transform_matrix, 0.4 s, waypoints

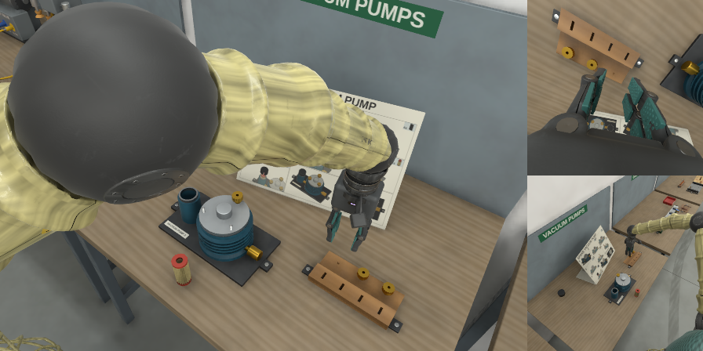R 733 -593 1013, -1 0 -100, -18 98 1, 40. Base. Camera 237 -739 1653, 58 42 -70, 60 -80 2
matrix: -0.983 -0.182 -0.012 0.733 -0.182 0.983 0.004 -0.593 0.011 0.007 -1.000 1.013; gripper: 0.040
base: 0.000 0.000 0.000

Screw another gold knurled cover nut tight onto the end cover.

matrix: -1.000 -0.013 -0.006 0.742 -0.013 1.000 -0.005 -0.649 0.006 -0.005 -1.000 0.952
